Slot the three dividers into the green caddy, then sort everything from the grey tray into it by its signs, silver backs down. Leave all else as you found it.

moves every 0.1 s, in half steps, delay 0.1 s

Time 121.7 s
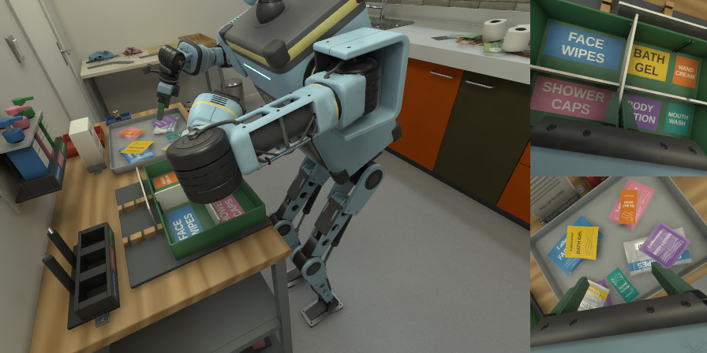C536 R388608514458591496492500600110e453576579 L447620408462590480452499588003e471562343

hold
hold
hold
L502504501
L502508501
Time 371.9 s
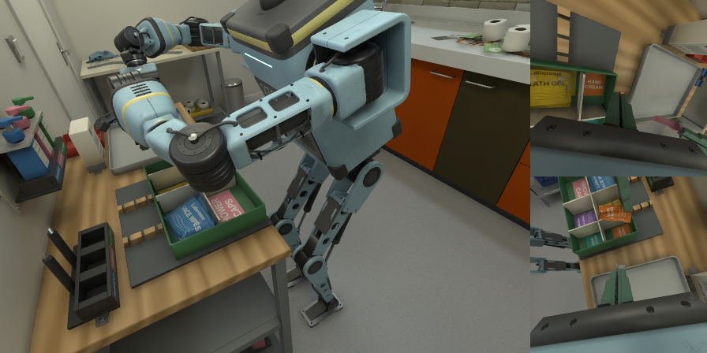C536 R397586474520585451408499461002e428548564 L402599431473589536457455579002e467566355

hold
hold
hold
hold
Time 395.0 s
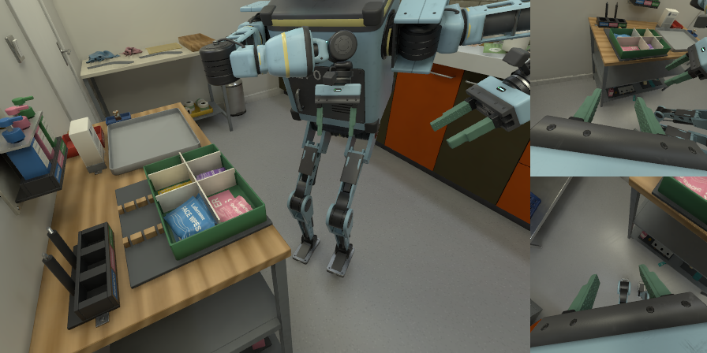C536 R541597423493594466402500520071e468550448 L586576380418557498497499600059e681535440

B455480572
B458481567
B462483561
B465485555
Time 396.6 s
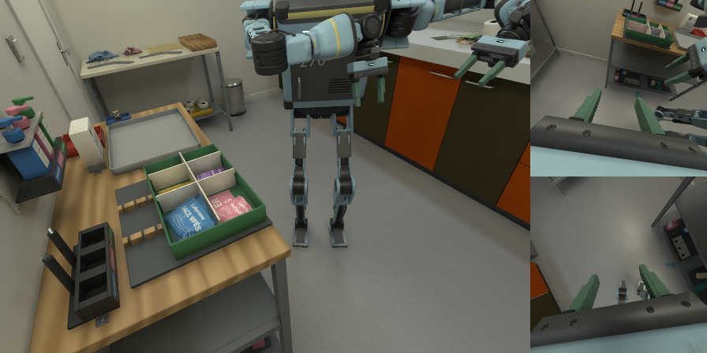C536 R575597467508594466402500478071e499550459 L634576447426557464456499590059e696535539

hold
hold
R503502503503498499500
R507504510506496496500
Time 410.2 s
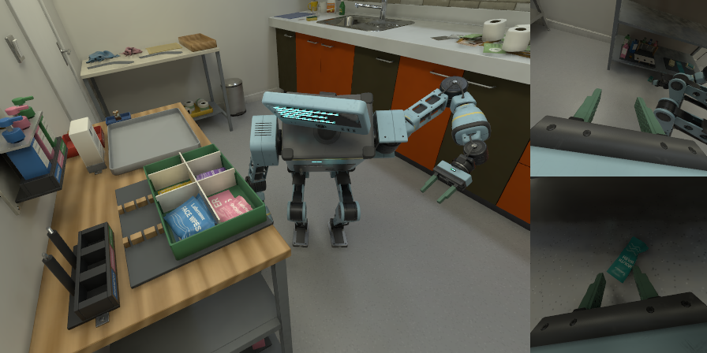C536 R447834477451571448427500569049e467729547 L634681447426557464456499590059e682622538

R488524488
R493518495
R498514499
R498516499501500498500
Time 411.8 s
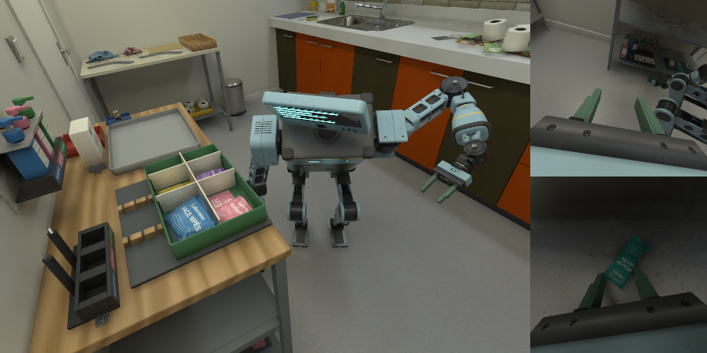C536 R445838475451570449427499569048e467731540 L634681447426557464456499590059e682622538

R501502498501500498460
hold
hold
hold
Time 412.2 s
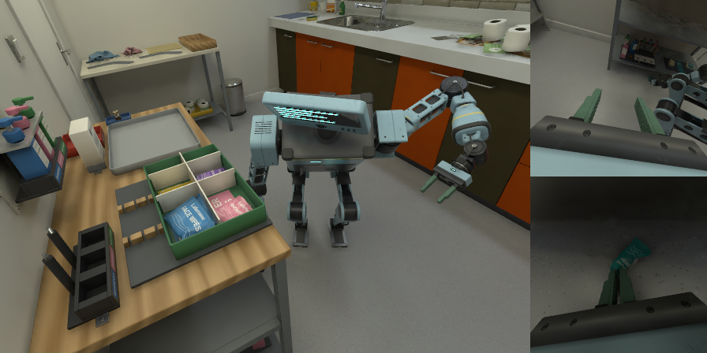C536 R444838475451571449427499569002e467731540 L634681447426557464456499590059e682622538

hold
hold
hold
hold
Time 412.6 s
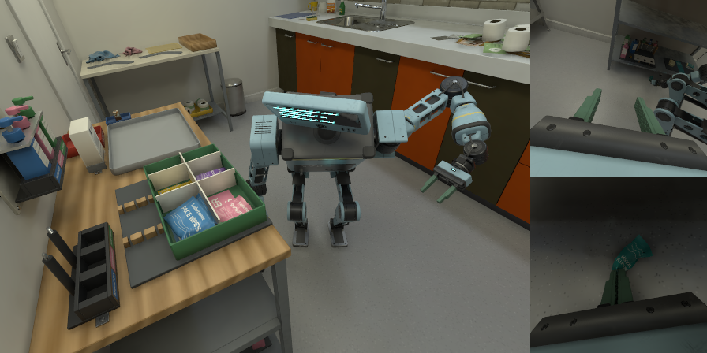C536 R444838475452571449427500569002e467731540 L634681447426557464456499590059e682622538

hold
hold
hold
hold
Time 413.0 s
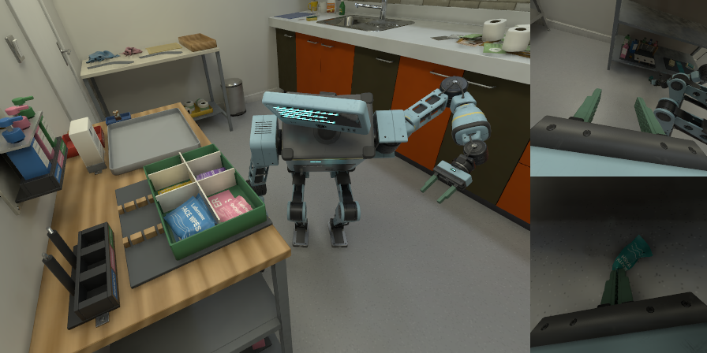C536 R444838475452571449427500569002e467731540 L634681447426557464456499590059e682622538

hold
hold
hold
hold
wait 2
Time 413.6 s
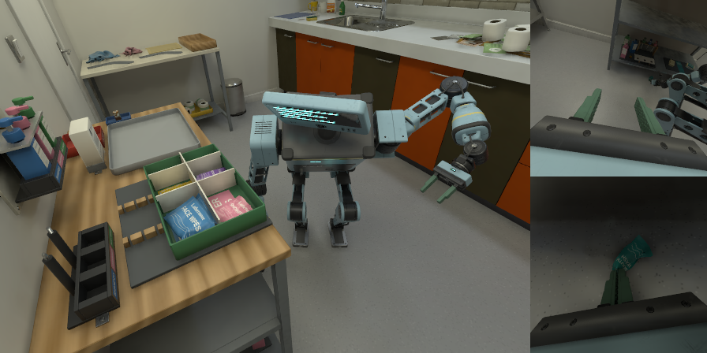C536 R444838475452571449427500569002e467731540 L634681447426557464456499590059e682622538

hold
hold
hold
hold
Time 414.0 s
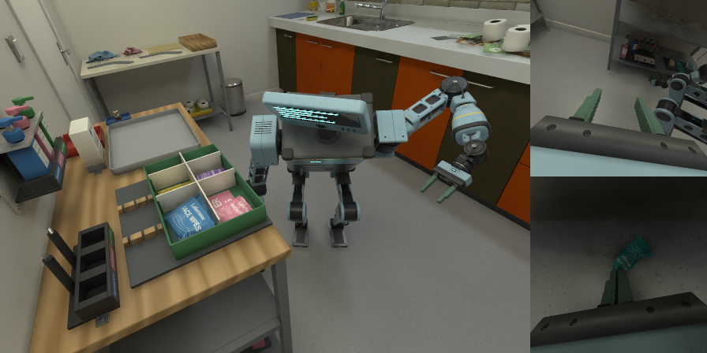C536 R444838475452571449427500569002e467731540 L634681447426557464456499590059e682622538

hold
hold
hold
hold
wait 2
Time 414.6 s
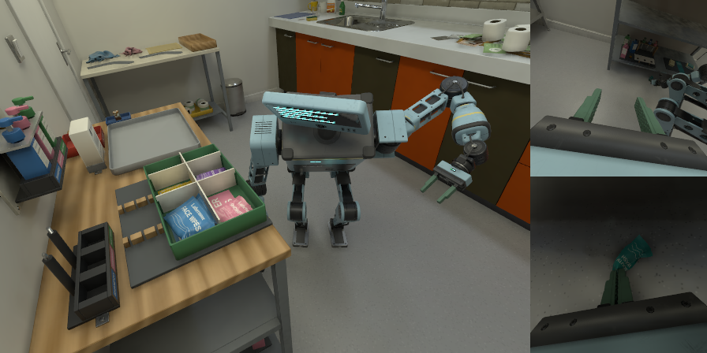C536 R444838475452571449427500569002e467731540 L634681447426557464456499590059e682622538

hold
hold
hold
hold
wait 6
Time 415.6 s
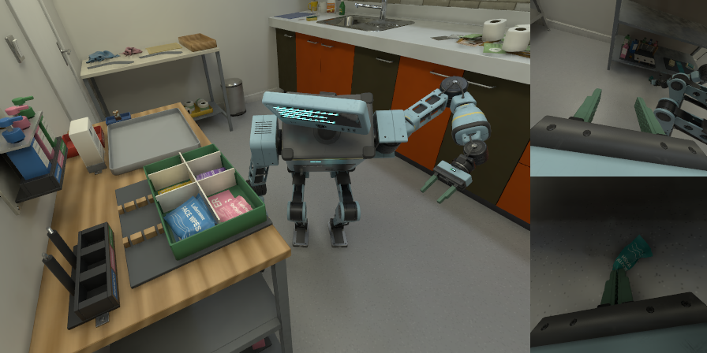C536 R444838475452571449427500569002e467731540 L634681447426557464456499590059e682622538

hold
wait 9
R500500500
R505492504
R509480510
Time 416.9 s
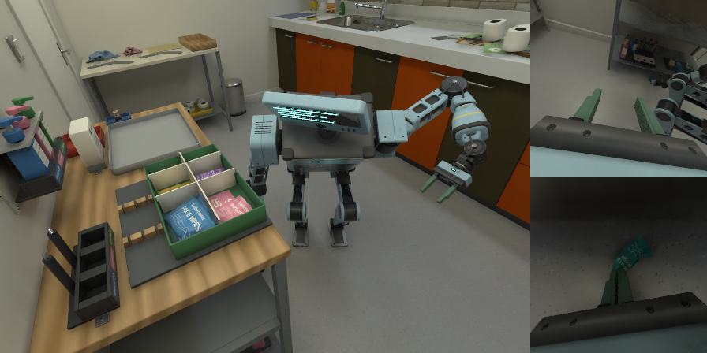C536 R444838475452571449427500569002e467731540 L634681447426557464456499590059e682622538

R514470517
R519464521
R525456528
R531448533
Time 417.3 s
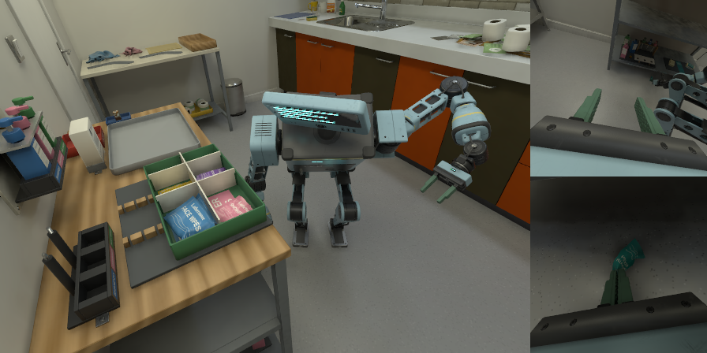C536 R448832478452572449427500569002e466728548 L634681447426557464456499590059e682622538

R532446536
R532444536
R530442537
R529440539497498501500
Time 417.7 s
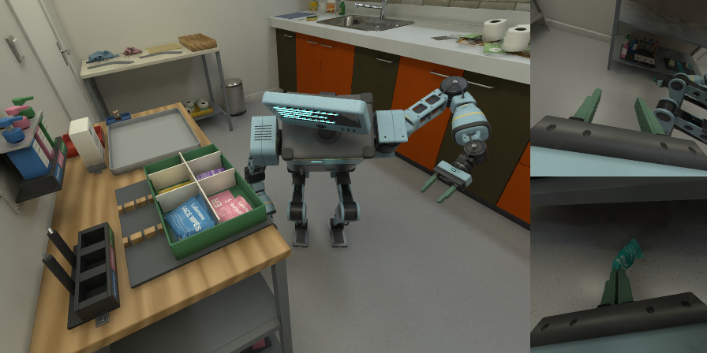C536 R455820486452572449427500569002e466721561 L634681447426557464456499590059e682622538

R526438540
R524436539500496500500
R522434540500494500500
R518436538
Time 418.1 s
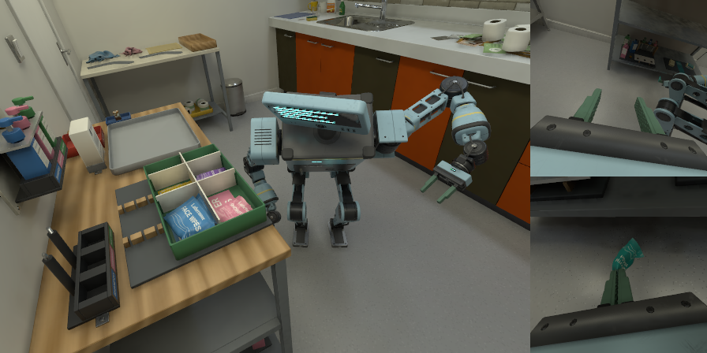C536 R461806495453571448426500567002e464712573 L634681447426557464456499590059e682622538

R515448531499496502500
R510464522
R506482511
hold
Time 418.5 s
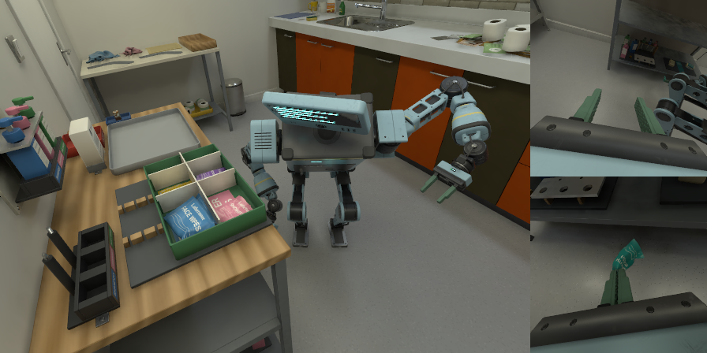C536 R465795502454571447424500565002e463703581 L634681447426557464456499590059e682622538

R500500500
hold
hold
hold
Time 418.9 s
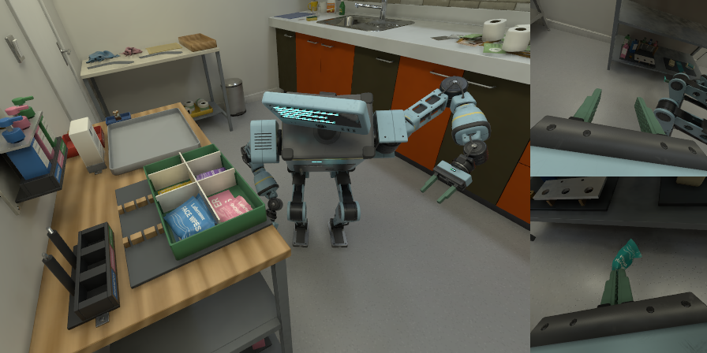C536 R465794502454571447424500565002e463702581 L634681447426557464456499590059e682622538

hold
hold
hold
hold
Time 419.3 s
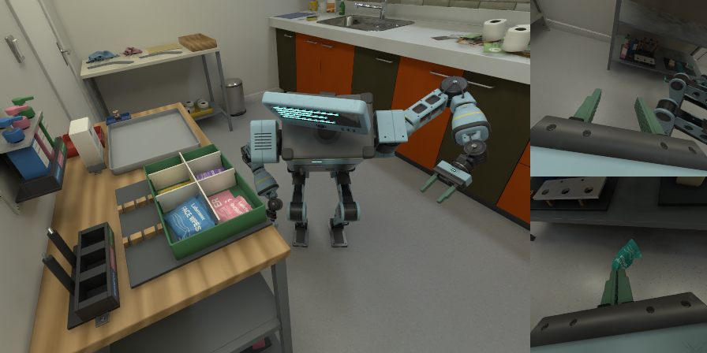C536 R465794502454571447424500565002e463702581 L634681447426557464456499590059e682622538

hold
hold
hold
hold
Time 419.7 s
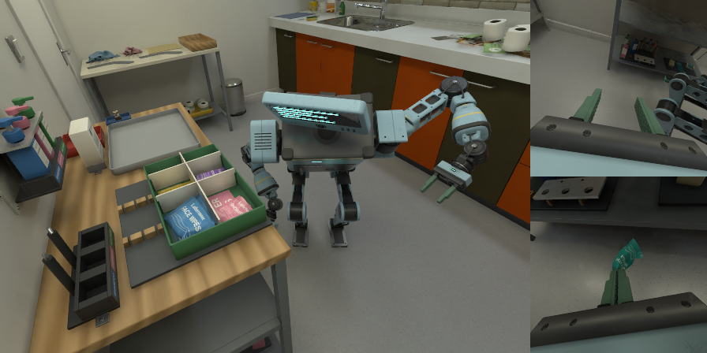C536 R465794502454571447424500565002e463702581 L634681447426557464456499590059e682622538

hold
hold
hold
hold
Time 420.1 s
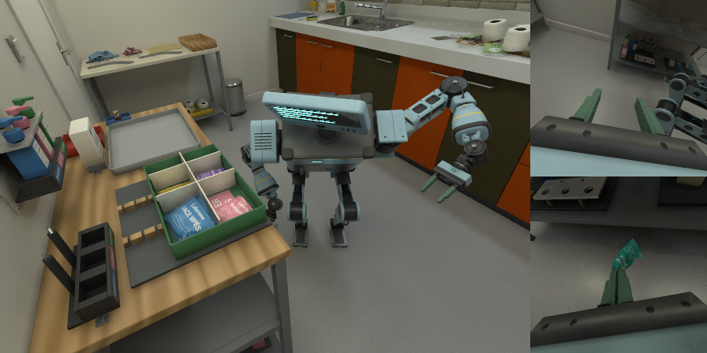C536 R465794502454571447424500565002e463702581 L634681447426557464456499590059e682622538

hold
hold
hold
hold
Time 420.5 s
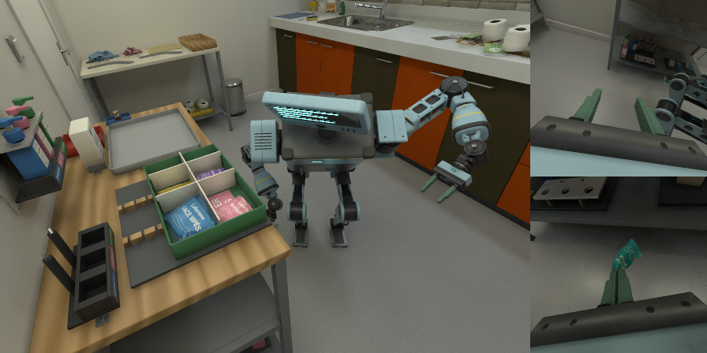C536 R465794502454571447424500565002e463702581 L634681447426557464456499590059e682622538

hold
hold
hold
hold
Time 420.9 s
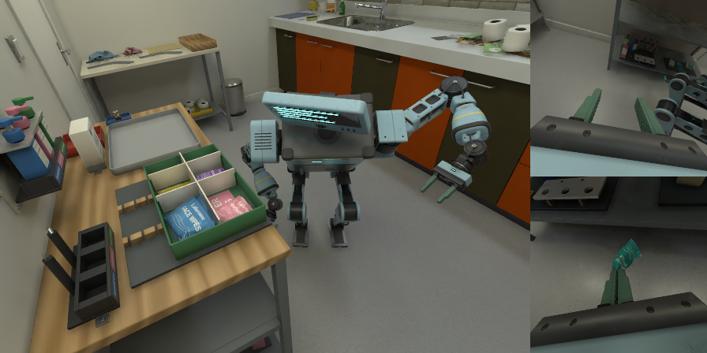C536 R465794502454571447424500565002e463702581 L634681447426557464456499590059e682622538

hold
hold
L500498500
R500496500e497496501 L500496500e500496500
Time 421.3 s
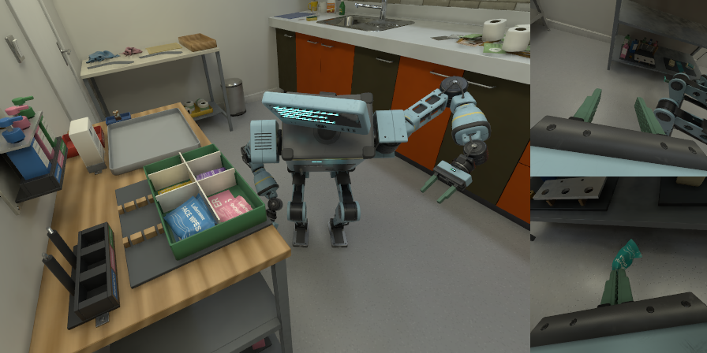C536 R465794502454571447424500565002e463702581 L634681447426557464456499590059e682622538

R500490500e499490502 L500490500e502492501
R500484500e502484505 L500484500e501488503
R500478500e503480508 L500478500e501484503
R500470500e501474507 L500470500e501478503
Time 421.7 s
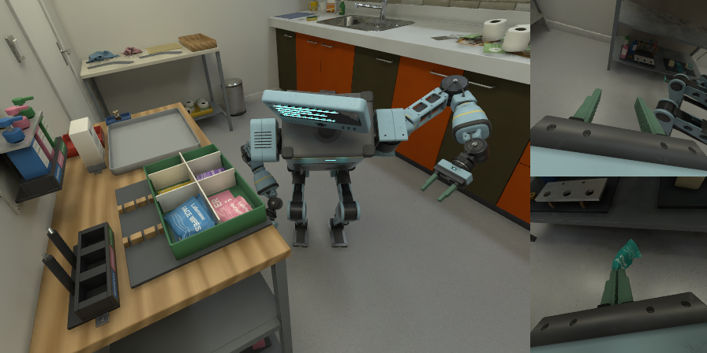C536 R465792502454571447424500565002e463700582 L634679447426557464456499590059e682620538

R500464500e500470509 L499462502e503472503
R500458500498500499500e502466510 L499458502e503466503
R501452498e501462512 L500452500e503464503
R501448498e500462511 L500450500e504464506
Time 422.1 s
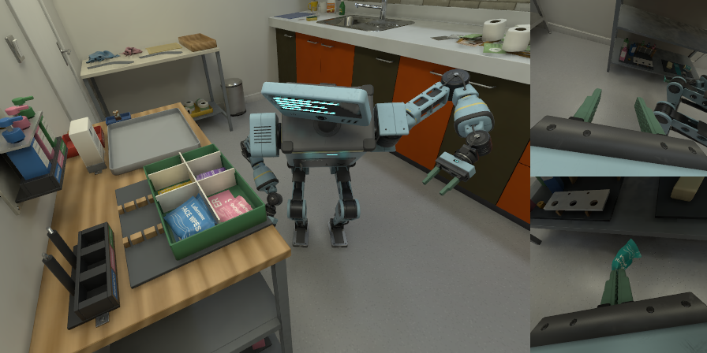C536 R465784502454571446424500565002e463694584 L634671447426557464456499590059e682614539

R498454499e500464509 L500452500e505466504
R498458499e501466507 L500458500e507466503
R501460498e502468505 L500460500498500499500e508464501
R501460498e502466505 L500460500e508462501
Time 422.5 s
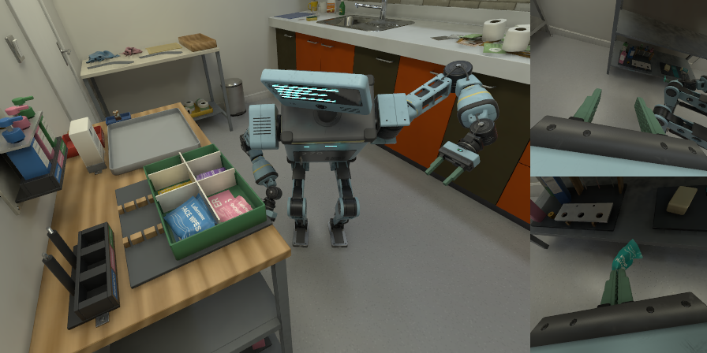C536 R465773502454571446424500565002e463685586 L634660447426557464456499590059e683606540

R500460500e502466505 L502460501e509462500
R500460500e500464504 L500460500e509462500
R500462500e502466505 L500462500e510462498
R499460497e502464505 L500460500e509460500
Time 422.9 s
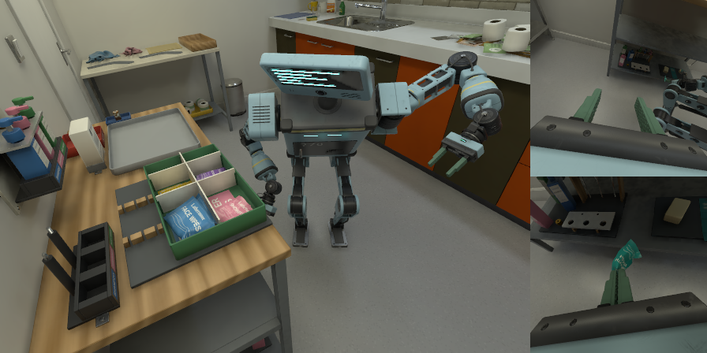C536 R465764502454571446424500565002e464678587 L634651447426557464456500590059e685598540

R501456498e500462504 L500456500e509460500
R500458500e500462504 L500458500e509460500
R500460500e502462505 L500458500e507458499
R500460500e502464505 L500460500e507460499
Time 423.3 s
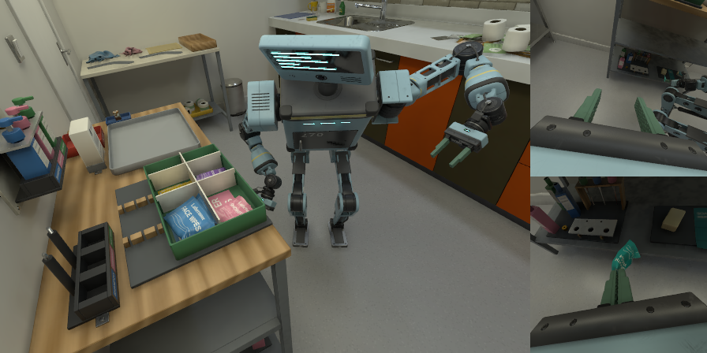C536 R465754502454571446424500565002e464670588 L634641447426557464456500590059e687589540

R500462500e500464504 L500462500e507462499
R500460500e500464504 L500458500e507462499
R500458500e500464504 L500458500e507462499
R500460500e500464504 L500462500e507464499
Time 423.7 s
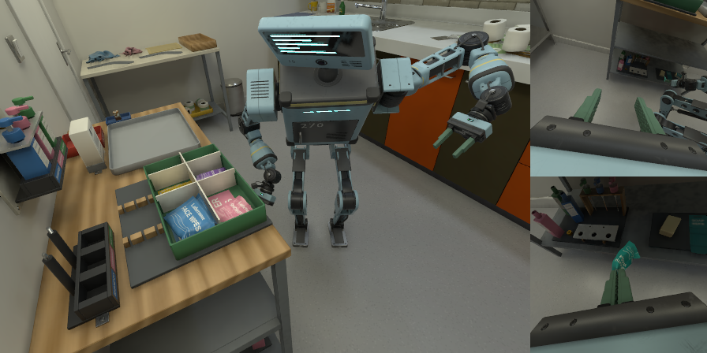C536 R465746502454571446424500565002e464662589 L634632447426557464456500590059e689580540

R500460500e498464504 L500460500e505462498
R500460500e498464504 L500460500e505462498
R500458500e500464504 L500458500e504462500
R500460500e500464504 L500460500e504464500
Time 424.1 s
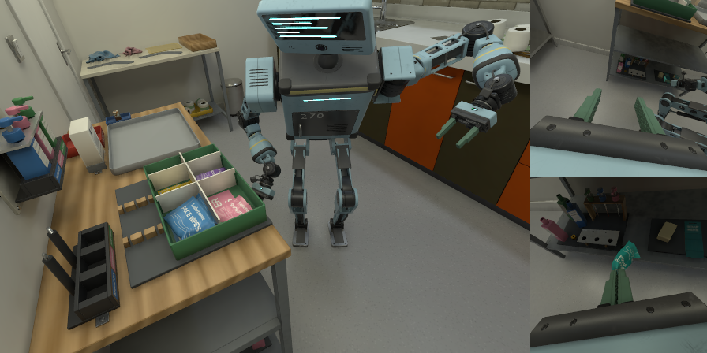C536 R465736502454571446424500565002e464654589 L634623447426557464456500590059e690572539

R500462500e499466502 L500462500e505466498
R500460500e499464502 L501460498e505464498
R500456500e498462504 L501456498e503462499
R500458500e498464504 L500460500e503464499
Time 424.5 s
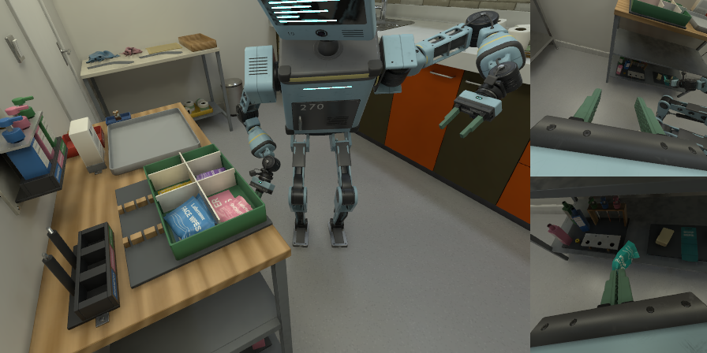C536 R465727501454571446424500565002e464645590 L634614447426557464456500590059e691563539

R500460500e498464504 L500462500e503466499
R500462500e499464502 L500460500e503464499
R500458500e498462504 L498456499e503462499
R500456500e498462504 L498456499e503462499
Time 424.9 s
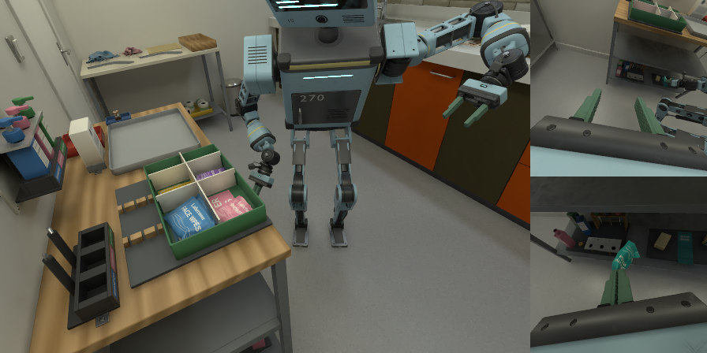C536 R465718502454571446424500565002e464637591 L634605447426557464456500590059e692555539

R500456500e497462503 L500458500e502464501
R500460500e497464501 L500460500e502464501
R500460500e499464502 L500460500e503464499
R500458500e498462504 L500458500e502462501
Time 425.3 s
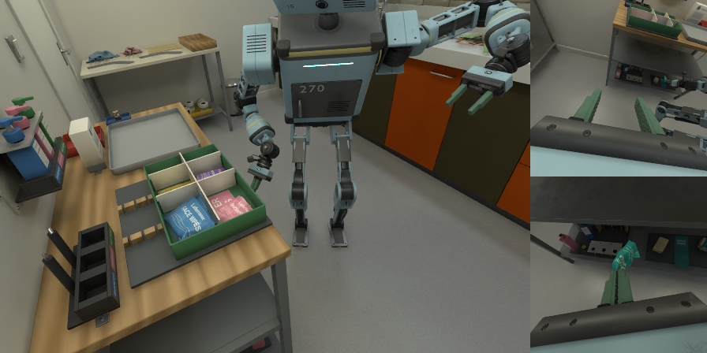C536 R465709502454571446424501565002e463629591 L633596447426557464456500590059e692547539

R500458500e497462503 L500458500e502464501
R500462500e497464501 L500460500e503466499
R500466500e500464500 L500466500e503464497
R499470502e501464498 L500472500e504464495
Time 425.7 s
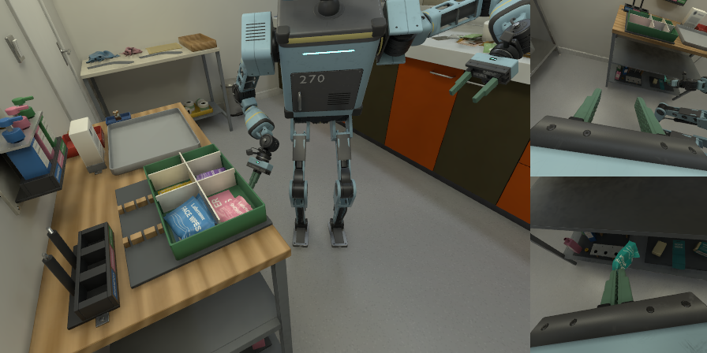C536 R465699502454571446424500565002e462621592 L633586447426557464456500590059e693539540

R501478503e500474500 L500478500e503472497
R501484503e500484500 L500484500e501482498
R501490503e499490502 L500492500502500501500e501490498
hold
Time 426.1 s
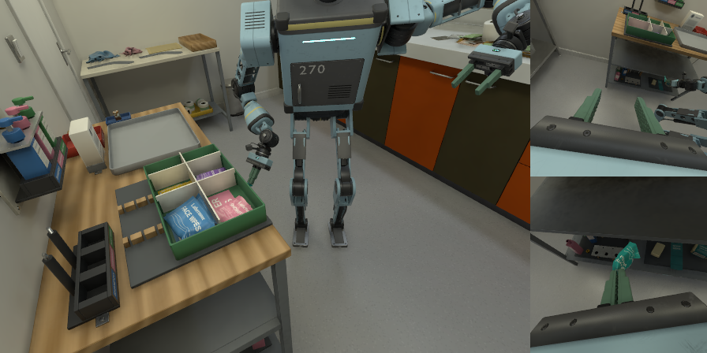C536 R465694502454571446424500565002e463615592 L633582447426557464456500590059e694533539

R500498500502500501500
hold
hold
hold
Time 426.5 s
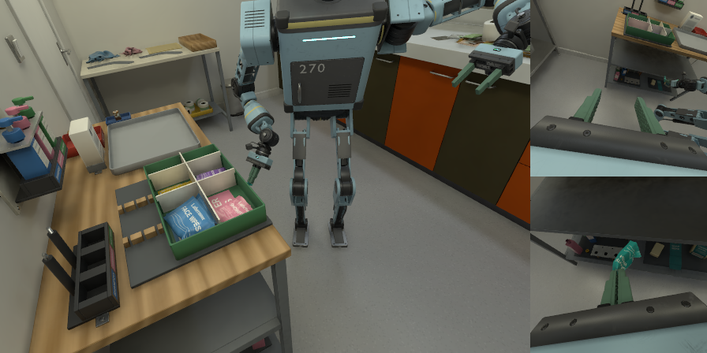C536 R465694502454571447424500565002e462614592 L633581447426557464456499590059e694532539

hold
hold
hold
hold
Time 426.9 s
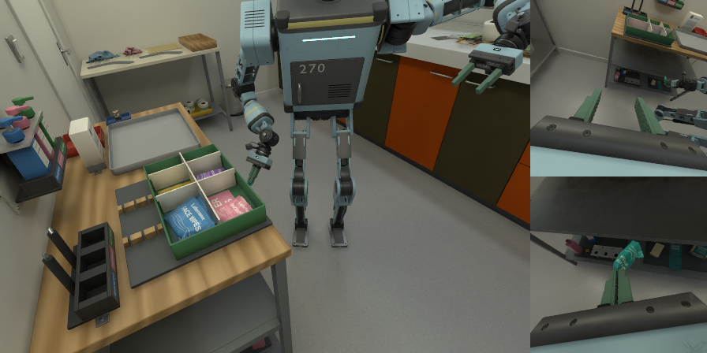C536 R465694502454571447424500565002e462614592 L633581447426557464456499590059e694532539

hold
hold
hold
R500500500
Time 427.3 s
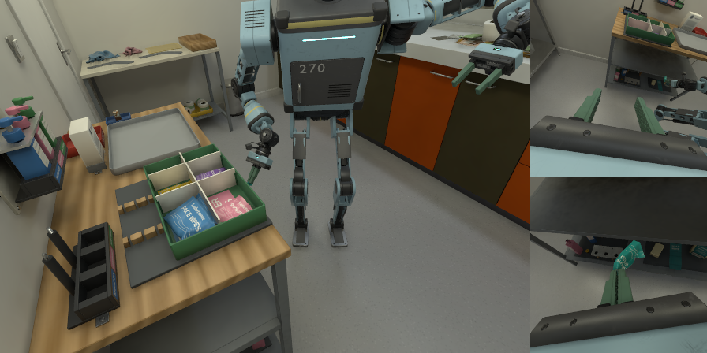C536 R465694502454571447424500565002e462614592 L633581447426557464456499590059e694532539

hold
hold
hold
hold
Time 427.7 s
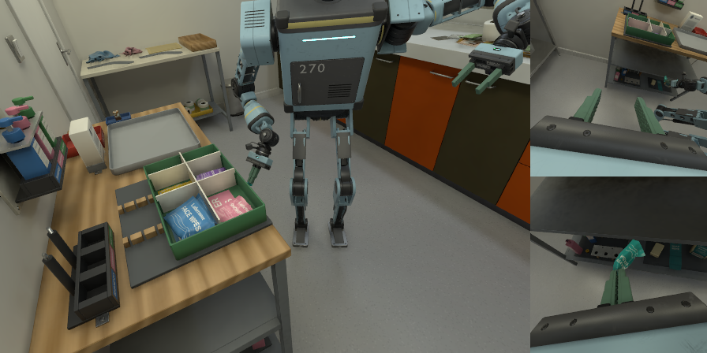C536 R465694502454571447424500565002e463614592 L634581447426557464456499590059e694532539

hold
hold
hold
hold
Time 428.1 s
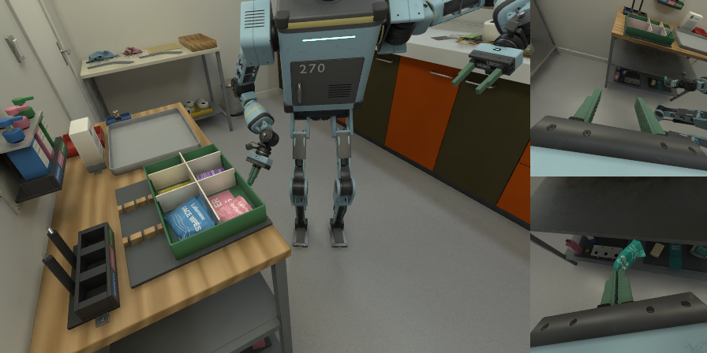C536 R465694502454571447424500565002e463614592 L634581447426557464456499590059e694532539

hold
hold
hold
hold
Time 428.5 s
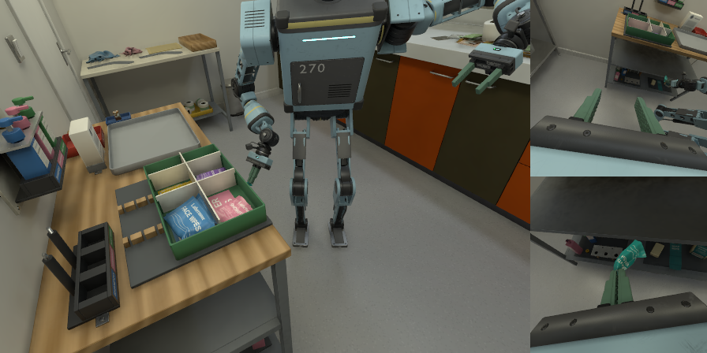C536 R465694502454571447424500565002e463614592 L634581447426557464456499590059e694532539

hold
hold
hold
hold
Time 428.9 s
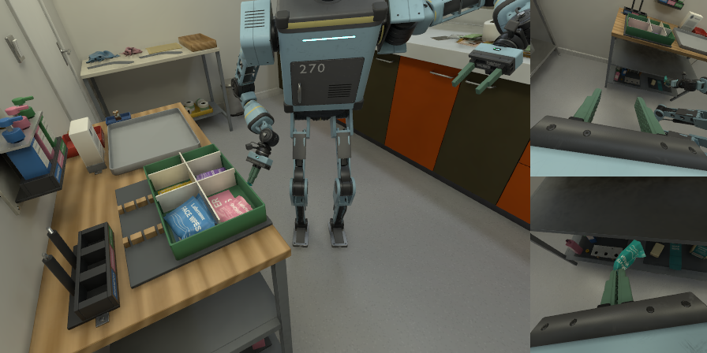C536 R465694502454571447424500565002e462614592 L634581447426557464456499590059e694532539

hold
hold
hold
hold
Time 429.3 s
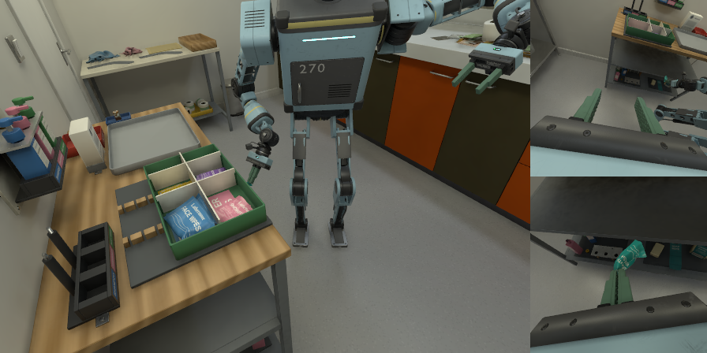C536 R465694502454571447424500565002e462614592 L634581447426557464456499590059e694532539

hold
hold
hold
hold
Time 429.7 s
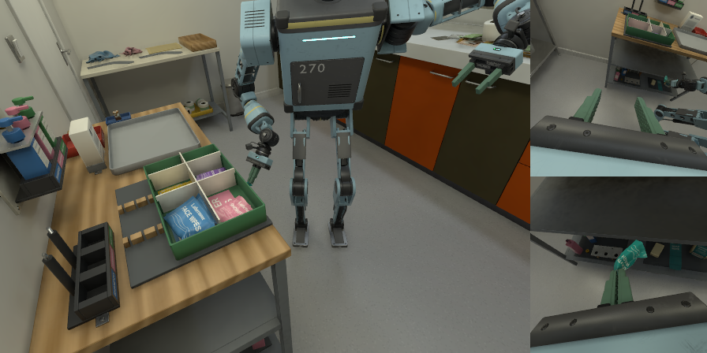C536 R465694502454571447424500565002e462614592 L634581447426557464456499590059e694532539

hold
hold
hold
hold
hold
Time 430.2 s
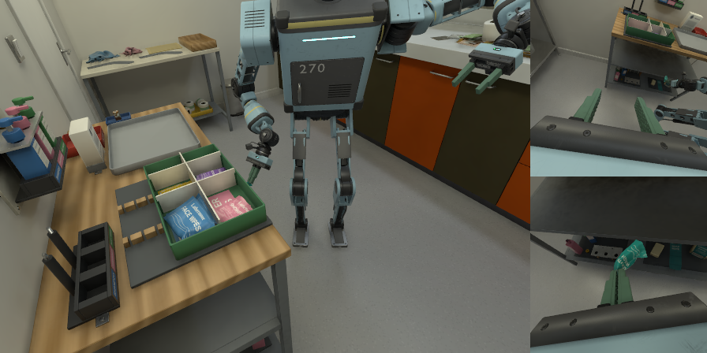C536 R465694502454571447424500565002e462614592 L634581447426557464456499590059e694532539

hold
hold
hold
hold
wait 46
